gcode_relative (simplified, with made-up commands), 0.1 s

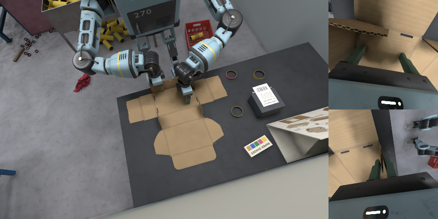R 436 -79 856, 0 0 -100, -100 1 0, 17. L 513 52 815, 0 0 -100, 100 0 0, 96. Base. Camera 985 -79 1692, -43 -1 -90, 25 96 -12

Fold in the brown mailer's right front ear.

T1 G91 G1 X0.5 Y-0.4 Z0.7 A0.0 B0.0 C0.0 S11.3
T2 G91 G1 X0.0 Y0.0 Z0.0 A0.0 B0.0 C0.0 S96.6
